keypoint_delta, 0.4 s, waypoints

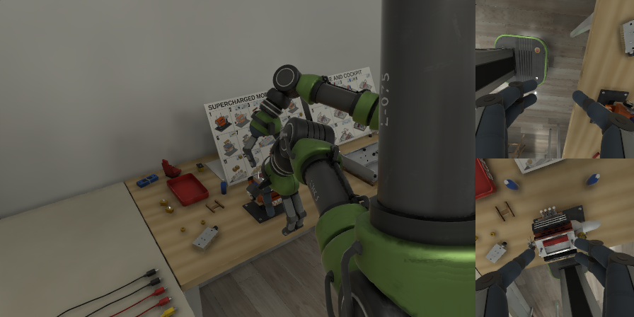R 68 464 801, 1 100 1, 94 -1 35, 57, tips 0 -38 145, 12 36 147, -12 37 146. L 82 472 547, 3 100 0, -53 2 85, 51, tips 0 35 145, 12 -33 147, -12 -34 147. Base. Camera 1421, -1 50 87, 100 3 0

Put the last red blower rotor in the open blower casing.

R541424563474493515487504505t500499500i500501500m500501500 L475502516542504485582475547t500500500i500500500m500500500 B500500500
